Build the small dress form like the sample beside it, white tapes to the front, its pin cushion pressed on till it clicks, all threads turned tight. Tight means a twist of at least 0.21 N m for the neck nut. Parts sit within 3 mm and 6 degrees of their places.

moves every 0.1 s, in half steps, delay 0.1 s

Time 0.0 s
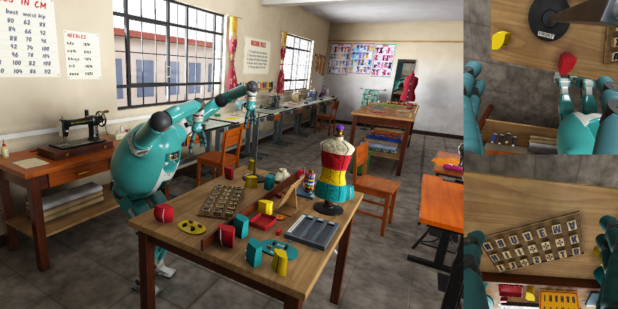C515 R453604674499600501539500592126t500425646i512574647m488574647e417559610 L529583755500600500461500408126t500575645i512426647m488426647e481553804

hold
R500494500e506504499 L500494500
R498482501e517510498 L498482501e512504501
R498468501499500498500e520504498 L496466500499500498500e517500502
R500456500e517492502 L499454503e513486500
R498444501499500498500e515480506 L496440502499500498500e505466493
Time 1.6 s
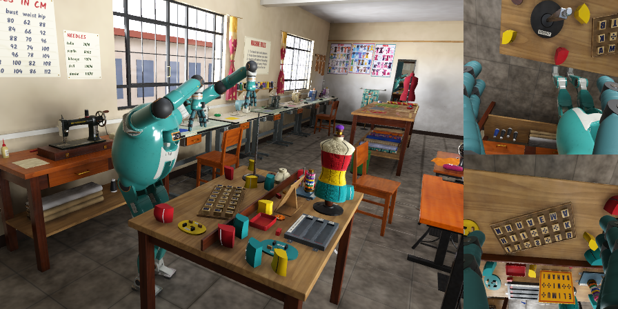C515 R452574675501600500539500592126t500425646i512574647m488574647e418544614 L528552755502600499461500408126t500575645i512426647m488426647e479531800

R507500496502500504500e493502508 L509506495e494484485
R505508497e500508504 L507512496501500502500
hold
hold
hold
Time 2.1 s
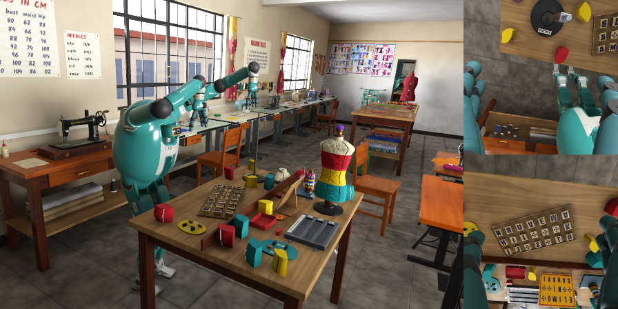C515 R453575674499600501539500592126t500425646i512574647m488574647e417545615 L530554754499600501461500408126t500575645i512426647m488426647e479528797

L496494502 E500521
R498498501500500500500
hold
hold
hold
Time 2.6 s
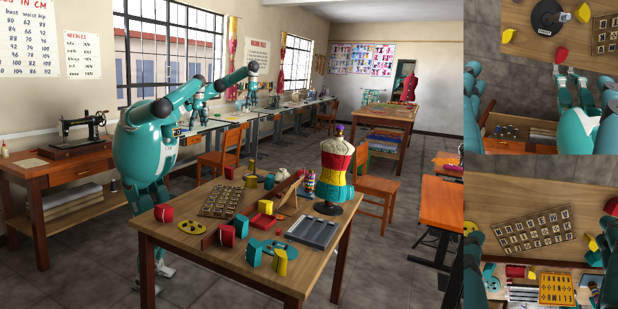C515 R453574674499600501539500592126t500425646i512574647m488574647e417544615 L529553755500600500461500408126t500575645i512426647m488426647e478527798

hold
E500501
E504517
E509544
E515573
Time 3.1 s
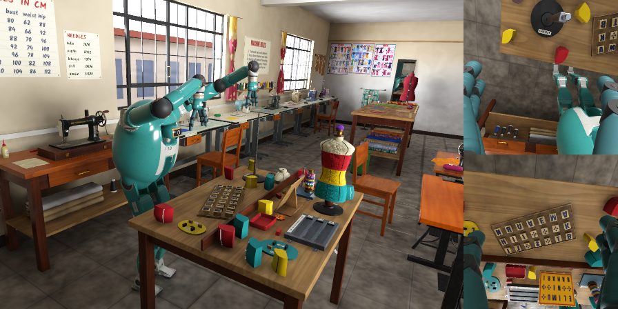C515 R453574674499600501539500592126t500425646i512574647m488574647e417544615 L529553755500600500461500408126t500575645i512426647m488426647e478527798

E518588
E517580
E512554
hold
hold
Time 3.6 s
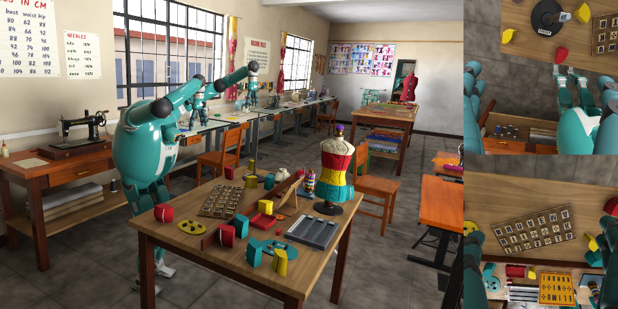C515 R453574674499600501539500592126t500425646i512574647m488574647e417544615 L529553755500600500461500408126t500575645i512426647m488426647e478527798

hold
hold
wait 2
R499482492505510502500t500504500i500496500m500496500e485482496 L504480498495508489500t500496500i500504500m500504500e489486511
R497460484511520506500t500512500i500488500m500488500e467460490 L507454495488516477500t500488500i500512500m500512500e477474523
R494432476518532507500t500509503i500493502m500493502e449440487 L509422492477524462500t500491503i500507502m500507502e469472539
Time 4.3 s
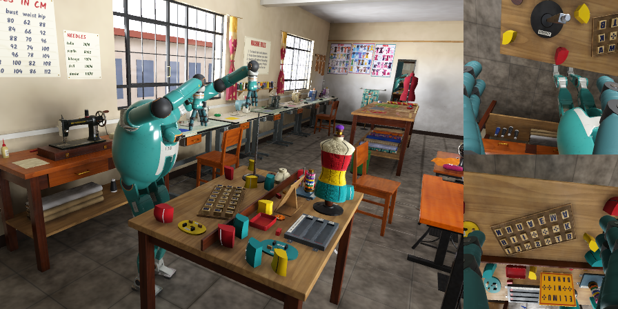C515 R453573674498600502542499591126t500426646i512573647m488573647e416543615 L530551754502600499459500409126t500574646i512427647m488427647e478527798

R493416468524544509500t500500499i500499499m500499499e436438484 L516406491467532453500t500499500i500501500m500501500e470484552
R494400461529554507500t500500499i500497499m500497499e436448484 L520390491458538446500t500500499i500503499m500503499
R495392459532558504500i500498499m500498499 L524386490453540446500i500502499m500502499
R493390457535558500500t500503499i500497499m500497499 L524388490451538451500t500498499i500503499m500503499
R490388456534558498500t500507501i500495501m500495501 L522398491452534459500t500496501i500502501m500502501
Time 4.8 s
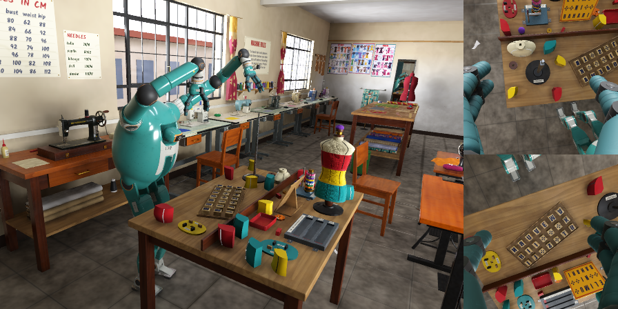C515 R452549665498596526576484563113t500434646i512563647m488563647e401529611 L535525751538585462433497426112t500566646i512437647m488437647e470523811

R488388457534558494500t500521503i500484502m500484502 L517422493461526471500t500482503i500514502m500514502
R487390460533558490500t500503501i500497501m500497501e441476488 L512450497474518481500t500498500i500501500m500501500
R489392459531558487500t500495499i500504499m500504499e440476493 L506474498487510490500t500493500i500506500m500506500
R489392459530558483500e444476496 L502492499t500507498i500494499m500494499
R489398463527554482500t500495498
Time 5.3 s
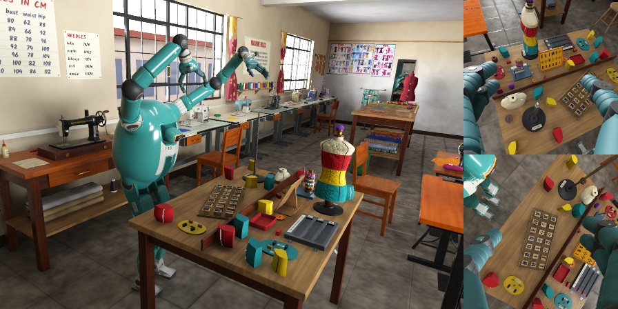C515 R450519654526583549594467506098t500442647i512557648m488557648e386524607 L540506749544558432418496444098t500558647i512443648m488443648e470526816

R491412469521548482500 Li500495499m500495499
R494434476515536485500
R496456485511524489500
R497478493504512494500
R499492498
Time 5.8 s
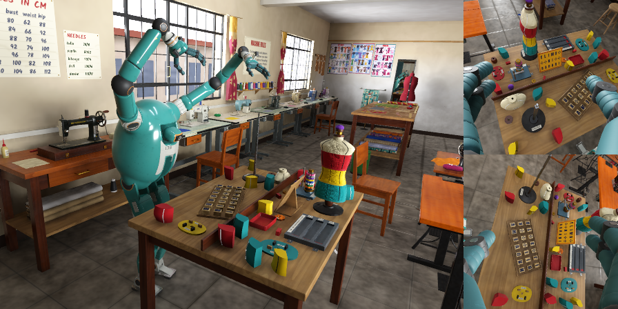C515 R449497647556568547583457464107t500437645i512561647m488561647e377520607 L540506748544558431418496444107t500562646i512438647m488438647e469525816

R501500502500500500500
hold
R500500500
L499498498498500501500
L496496491492500501500
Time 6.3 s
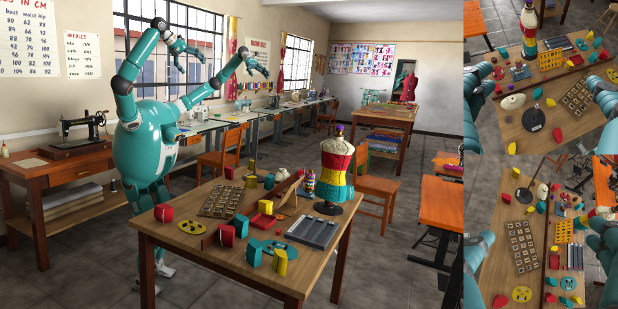C515 R448496647557567547582456463107t500437645i512561647m488561647e376519607 L540506748544558431418496444107t500562646i512438647m488438647e469525816

L492492482485500504500
L487486475480500509500
L480480467471502513500
L475474461463504516500
L469470459457504523500
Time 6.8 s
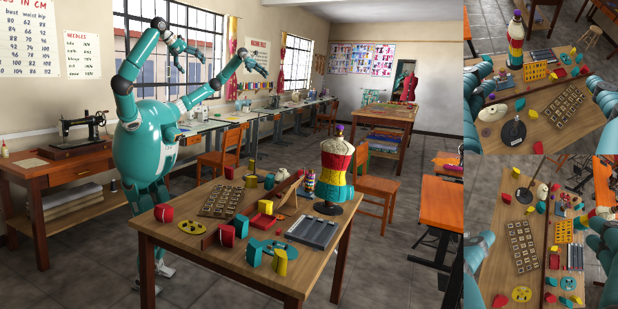C515 R448496646557568547582456463107t500437645i512561647m488561647e376519607 L536502742539547421418479447107t500562646i512438647m488438647e470527818

L460464458452506529500e498514520
L454456459446506536500e492516523
L449450463441508545500e489516524
L450448469438510555500
L448442481437512562500
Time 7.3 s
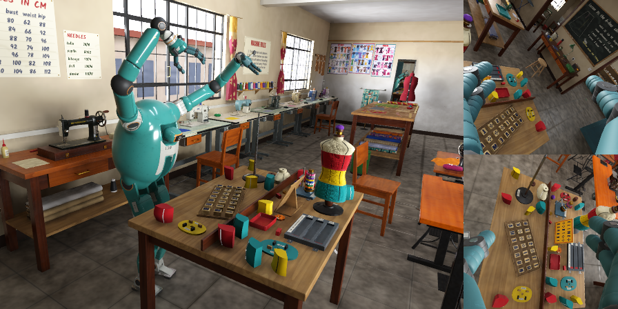C515 R449496646557568547582456463107t500437645i512561647m488561647e376520607 L524490730525513404432432473107t500562646i512438647m488438647e469531823

L452442490437514571500
L461448501436516579500
L473454509437518586500
L486464519437518592500
L499478524439518598500
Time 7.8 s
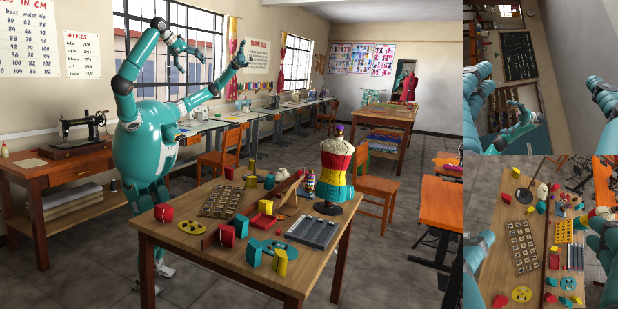C515 R448496647557568547582456463107t500437645i512561647m488561647e377520607 L514475729519470407497405530107t500562646i512438647m488438647e466537830

L514496527443518601500
L524516527446516602500
L533538527448512603500
L538560527450508602500
L537578526453504598500
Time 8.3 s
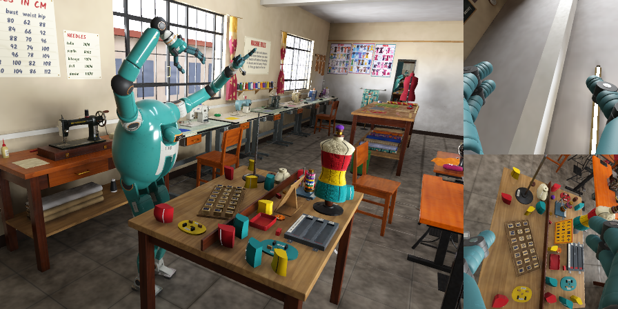C515 R448496647557568547582456463107t500437645i512561647m488561647e377520607 L520479737547454425570468564107t500562646i512438647m488438647e460540838

L534596524458500596500
L528612525463494592500
L519620524467490586500
L508620523471486580500
L498620525477482573500
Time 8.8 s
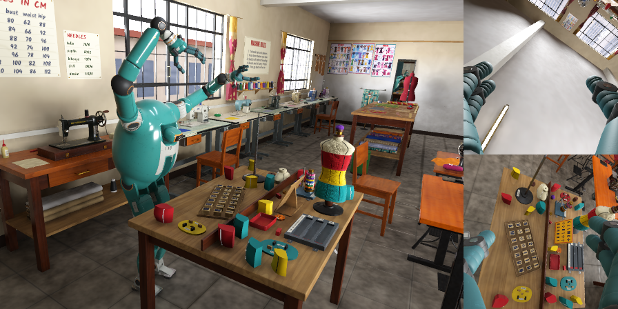C515 R448496647557568547582456463107t500437645i512561647m488561647e377520607 L527508744579484441557553562107t500562646i512438647m488438647e453542843

L489612526481482562500
L485600526486482554500
L483588522489482546500
L483574520492484538500
L484556518495486528500
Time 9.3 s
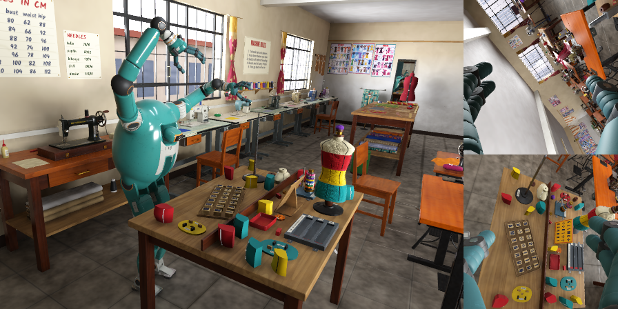C515 R448496647557568547582456463107t500437645i512561647m488561647e377520607 L524536751587520455511582557107t500562646i512438647m488438647e449542846

L488538512498490520500
L492520508498496512500
L497508503500498504500
hold
hold
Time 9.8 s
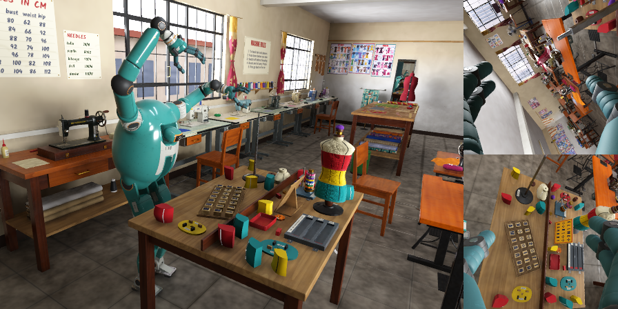C515 R448496647557568547582456463107t500437645i512561647m488561647e377520607 L522544754586531460496583555107t500562646i512438647m488438647e447542847

hold
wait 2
B498498498
B493493494
B488488490
B484484486
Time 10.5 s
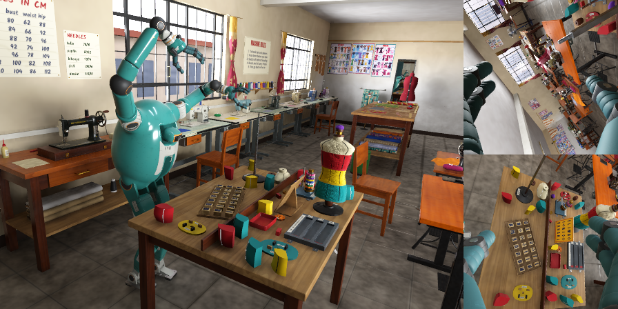C515 R446496645557568546582457462107t500437645i512561647m488561647e374520607 L521544752586531459497583555107t500562646i512438647m488438647e447542845

B480480482
B475476478
B472473475
B469471472
B466468470
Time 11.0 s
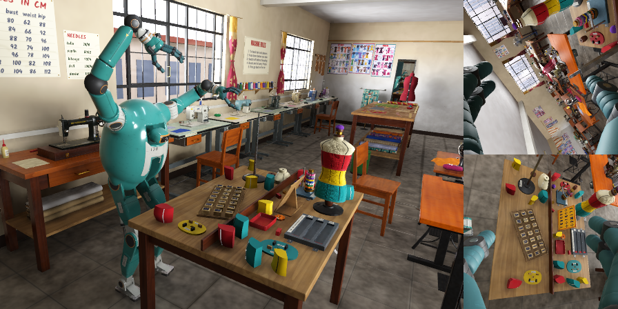C515 R422496634561568541578456456107t500437645i512561647m488561647e350520602 L505544734582531452501583556107t500562646i512438647m488438647e440542835

B465466469
B464465468
L499500498 B463464467
B462464467
B462464467
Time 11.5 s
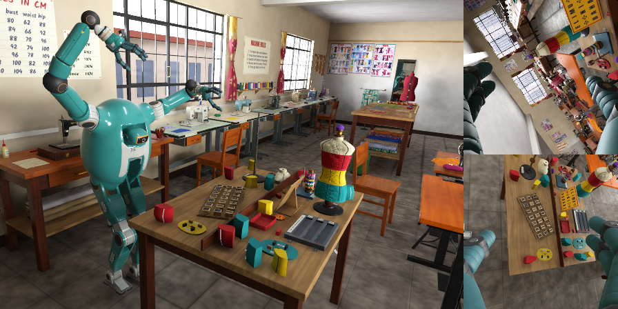C515 R384496620566568534572456446107t500437645i512561647m488561647e310520597 L478544710576531443508583555107t500562646i512438647m488438647e427542818

B463465468
B465467469
B468469471
B471472474
B474475477
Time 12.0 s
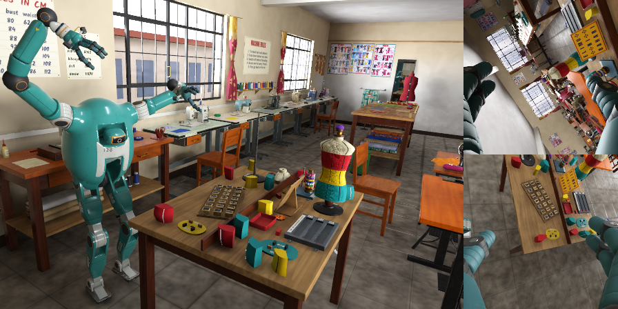C515 R346496612569567526565456438107t500437645i512561647m488561647e269520598 L450544690569530434515583554107t500562646i512438647m488438647e411542803

B478479480
B482482484
B487487488
B491491492
B496496496
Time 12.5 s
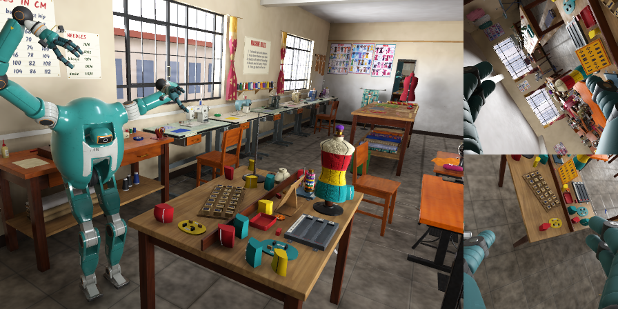C515 R325496609571567521561456434107t500437645i512561647m488561647e245520601 L434544681565530430518583553107t500562646i512438647m488438647e402542795

B503497494
B513493484
B524486470
B534480456
B542474445
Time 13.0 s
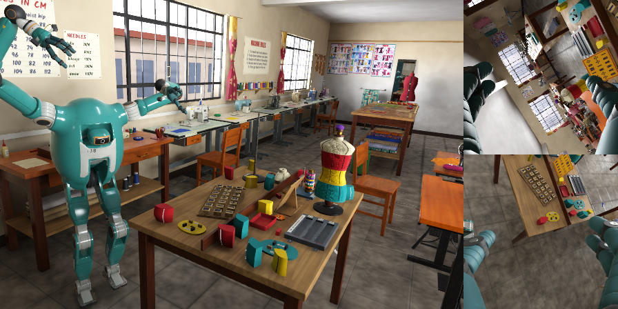C515 R320496601572568516557456430107t500437645i512561647m488561647e239520598 L433544665560530426521583551107t500562646i512438647m488438647e406542783

B548469436
B552467431
B553467429
B551467431
B548470437
